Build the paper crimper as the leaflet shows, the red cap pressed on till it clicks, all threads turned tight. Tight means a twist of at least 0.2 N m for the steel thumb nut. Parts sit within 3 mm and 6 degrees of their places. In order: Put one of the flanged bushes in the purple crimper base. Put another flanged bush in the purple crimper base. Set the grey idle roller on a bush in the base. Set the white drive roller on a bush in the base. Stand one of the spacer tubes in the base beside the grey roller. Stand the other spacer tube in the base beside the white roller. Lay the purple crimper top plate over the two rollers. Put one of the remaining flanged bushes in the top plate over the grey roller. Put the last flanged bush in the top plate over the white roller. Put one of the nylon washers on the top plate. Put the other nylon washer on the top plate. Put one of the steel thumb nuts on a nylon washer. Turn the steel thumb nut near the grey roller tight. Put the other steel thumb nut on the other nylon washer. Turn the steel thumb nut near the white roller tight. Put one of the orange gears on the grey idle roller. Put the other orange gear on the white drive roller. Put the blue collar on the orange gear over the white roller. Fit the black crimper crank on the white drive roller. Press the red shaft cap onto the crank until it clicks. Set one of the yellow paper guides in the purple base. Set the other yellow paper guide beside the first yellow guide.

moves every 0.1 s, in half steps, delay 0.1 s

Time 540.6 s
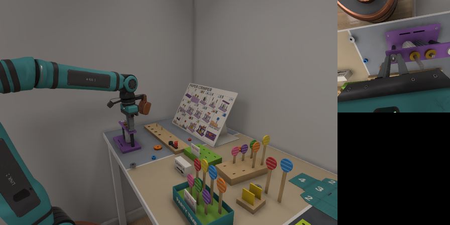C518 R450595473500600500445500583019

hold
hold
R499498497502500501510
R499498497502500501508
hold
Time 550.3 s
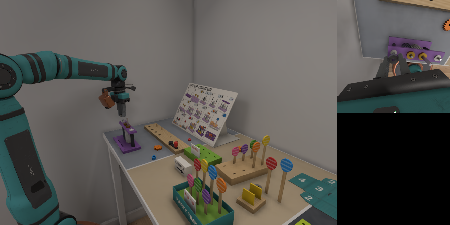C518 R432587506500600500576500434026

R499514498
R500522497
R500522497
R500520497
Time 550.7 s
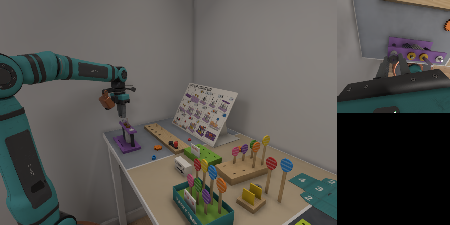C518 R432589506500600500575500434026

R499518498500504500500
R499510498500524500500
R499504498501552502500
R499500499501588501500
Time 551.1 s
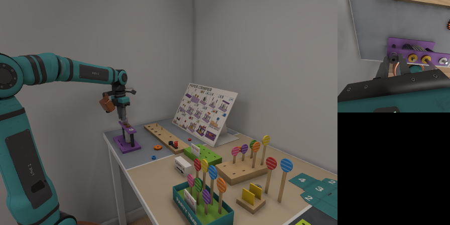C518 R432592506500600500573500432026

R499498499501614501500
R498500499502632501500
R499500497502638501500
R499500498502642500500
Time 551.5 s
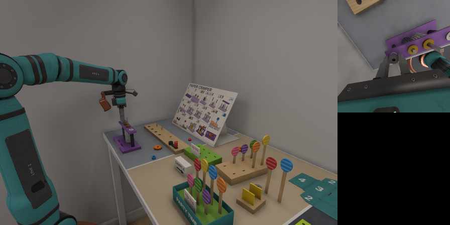C518 R432592506500600500515500401026

R498500498502642500500
R500500498502642500500
R499500498502642499500
R499500498502642499500
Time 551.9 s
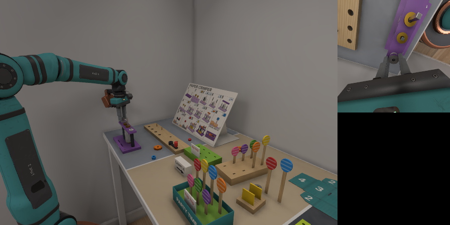C518 R432592506500600500447500415026

R499500499501642499500
R498500499501642498500
R499500497501642498500
R498500498500642498500
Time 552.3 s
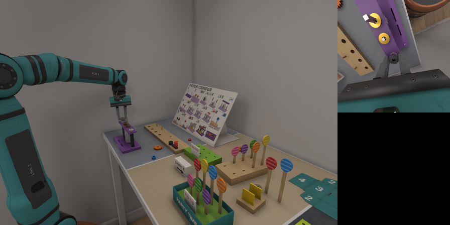C518 R432592506500600500401500490026

R500500498500642498500
R500500498500642498500
R499500498500642500500
R499500498500642500500
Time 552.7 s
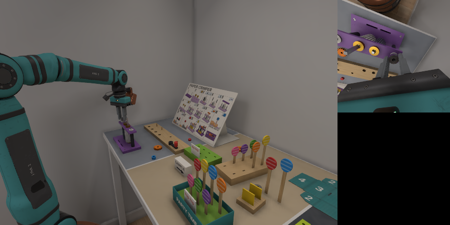C518 R432592506500600500418500557026

R499500499500642500500
R499500497498642499500
R499500497500642500500
R498500498500642500500
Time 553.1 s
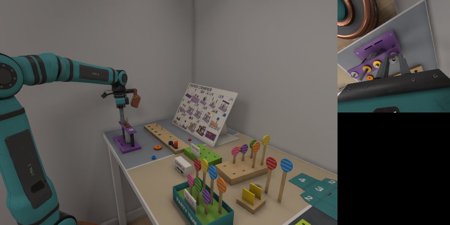C518 R432592506500600500494500600026

R500500498500642500500
R500500498500642500500
R499500498500642500500
R499500498500642500500
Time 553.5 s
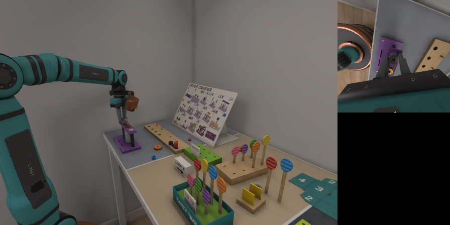C518 R432592506500600500561500580026

R498500499500642500500
R499500497499624502500
R499500497499596502500
R498500498500560500500
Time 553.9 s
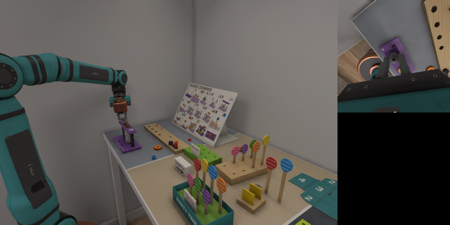C518 R432592506500600500600500506026

R498500498500532500500
hold
hold
hold
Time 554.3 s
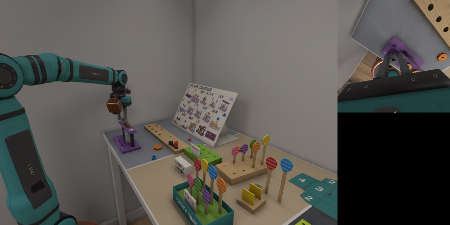C518 R432593506500600500599500486026

hold
R500498498500500500500
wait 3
R498498498500474500510
R498498498500446500508
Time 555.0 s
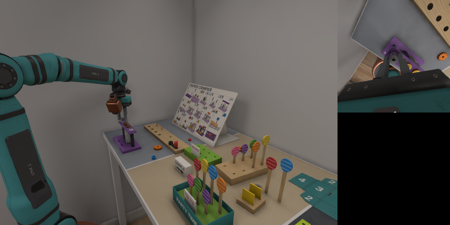C518 R432593506500600500599500488036

R500498498500408500500
R500498498500382500500
R500498498500364500500
R499496498500358500500
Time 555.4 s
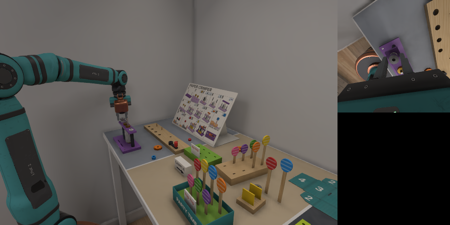C518 R432593506500600500593500536034

R499496497500356500500
R500496497500354500500
R499498498500354500500
R499498498502354499500
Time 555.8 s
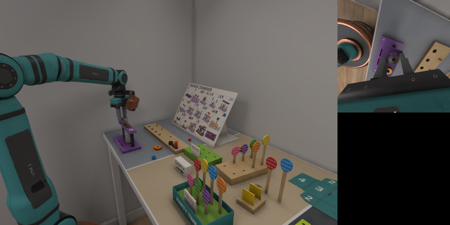C518 R432592506500600499527500596034

R499498498502354499500
R500498498502354500500
R500498498500354500500
R499498497500354500500
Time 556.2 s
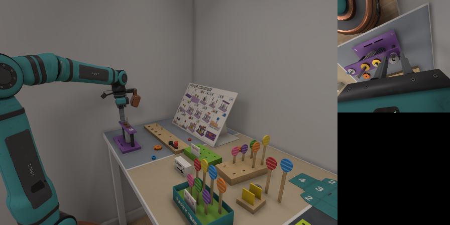C518 R432592506500600500447500585034

R499498497500354500500
R499498499500354500500
R499498498500354500500
R499498498500354500500
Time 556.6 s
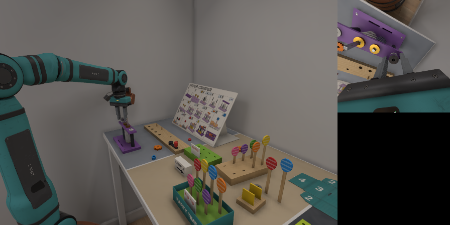C518 R432592506500600500402500518034

R500498498500354500500
R500498498500354500500
R500498498500356500500
R501498498500356500500
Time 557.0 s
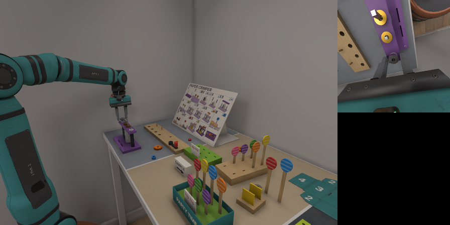C518 R432593506501600500421500439034

R500498497500354500500
R499498498500354500500
R499498498498354501500
R499498498498354501500
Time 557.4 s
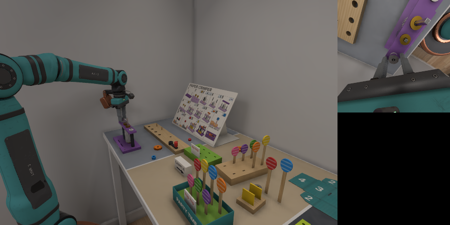C518 R432593506500600500481501402034

R500498498500354500500
R500496498500360500500
R499496497500386500500
R498498499500416500500
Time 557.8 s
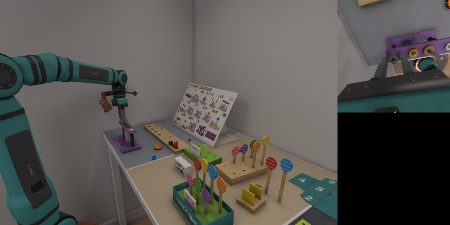C518 R432592506500600500558500419034

R498498499500452500500
hold
hold
hold
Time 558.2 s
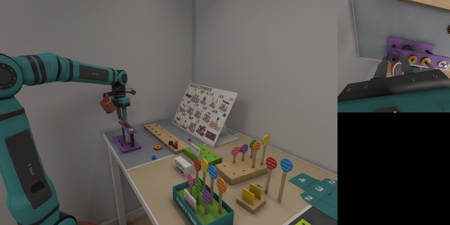C518 R432592506500600500579500439034

hold
R499498498500524500484
R499498498500552500500
R499498498500590500500
R499498499500616500500
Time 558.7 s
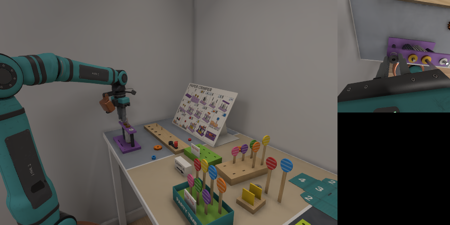C518 R432592506500600500568500427025

R498498499500634500492
R501498498500640500500
R501498498500642500500
R500498498500644500500
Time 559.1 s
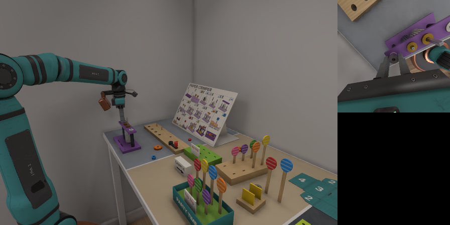C518 R432592506500600500500500400025

R500498498500644500500
R499498498500644500500
R499498498500642500500
R500498497500642500500
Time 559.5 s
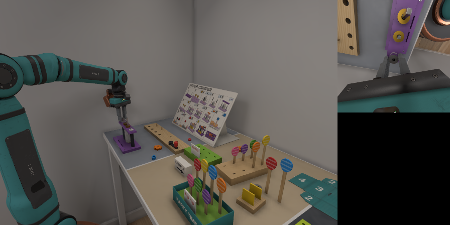C518 R432592506500600500427500432025

R500498497500644500500
R499498497500644500500
R499498498500644500500
R498498498500644500500
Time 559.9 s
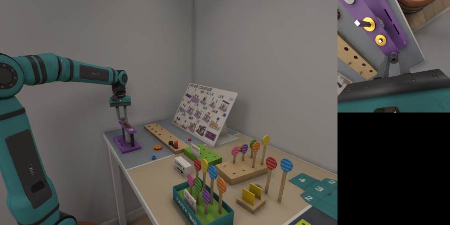C518 R432593506500600500400500506025

R500498498500644500500
R499498496500644500500
R498498497502642499500
R497498497501642499500
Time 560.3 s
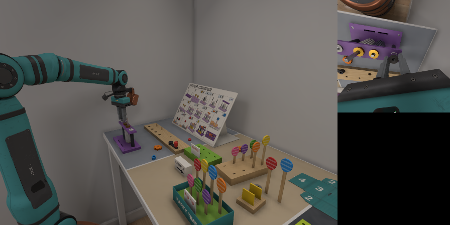C518 R432593506500600500429500570025

R498498499500642500500
R499498497500644500500
R498498498500644500504
R500498498500644500500
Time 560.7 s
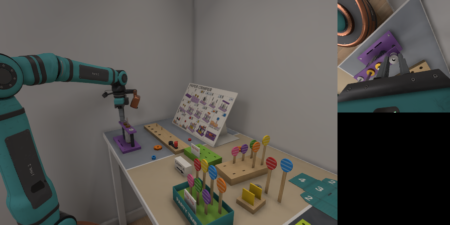C518 R432593506500600500502500600024

R500498498500644500500
R499498498500644500500
R499498498500644500500
R499498499500642500500
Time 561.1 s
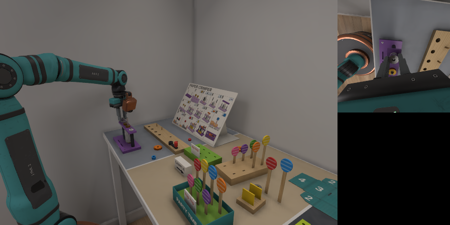C518 R432593506501600500575500567024

R499498497502624501500
R499498497502596501500
R498498498500560500500
R498498498500532500500
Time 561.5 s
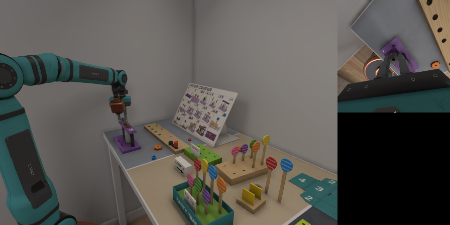C518 R432593506501600500600499496024

hold
hold
hold
hold
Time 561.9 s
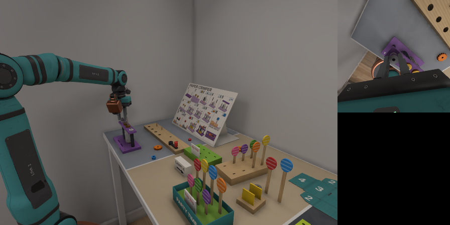C518 R432593506501600500599499486024

R500498498500474502510
R500498498500446502500
R500498498500410500500
R498498498500384500500
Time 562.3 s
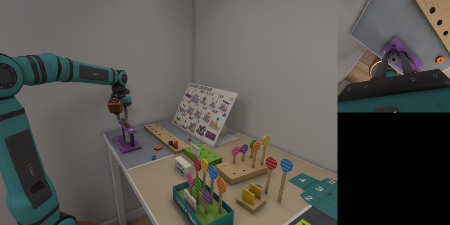C518 R432593506500600500600500503034

R498498498500366500500
R499498498500360500500
R499498497500358500500
R500498497500356500500
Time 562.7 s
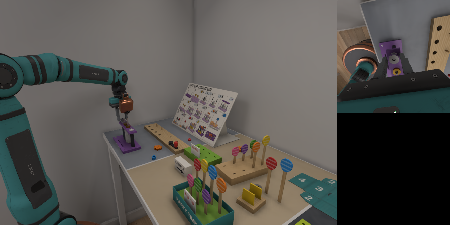C518 R432593506500600500571500570034

R499498498500356500500
R499498498502356499500
R499498498502356499500
R500498498502356500500
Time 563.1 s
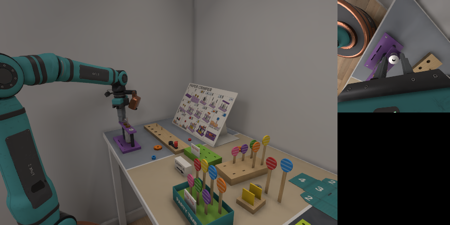C518 R432593506500600500497500600034

R500498498500358500500
R501498498500358500500
R499498497500358500500
R499498499500356500500
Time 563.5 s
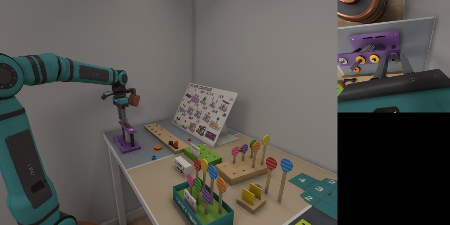C518 R432593506500600500426500567034

R499498498500356500500
R499498498500356500500
R500496498500356500500
R500496498500356500500
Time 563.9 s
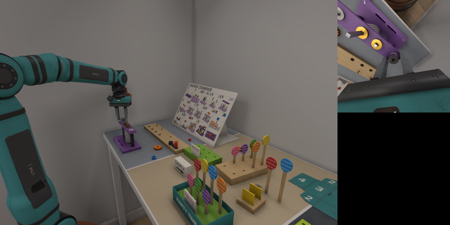C518 R432593506500600500400500491034

R500498498500358500500
R501498498500358500500
R499498497500358500500
R499498499500356500500
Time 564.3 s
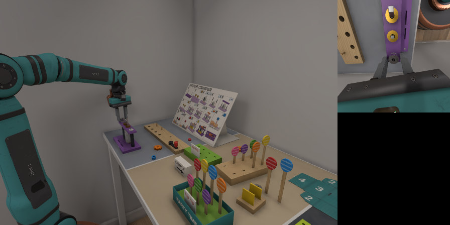C518 R432593506501600500438500421034

R499498498498356501500
R499498498498356501500
R500498498500356500500
R500498498500358500500
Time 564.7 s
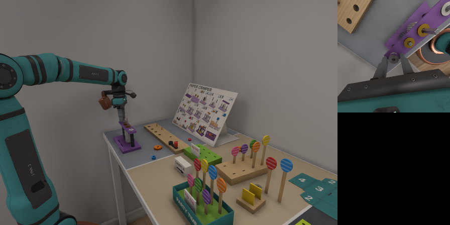C518 R432593506500600500515500401034

R501498498500376500500
R500498500500404500500
R498498499500440500500
R499498499500470500500
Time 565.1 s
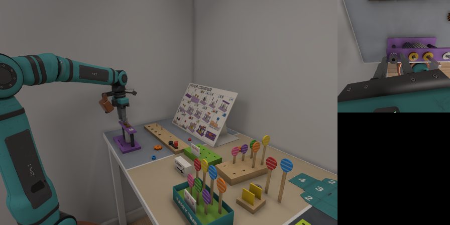C518 R432593506500600500570500429034

hold
hold
hold
R499498498500504500484
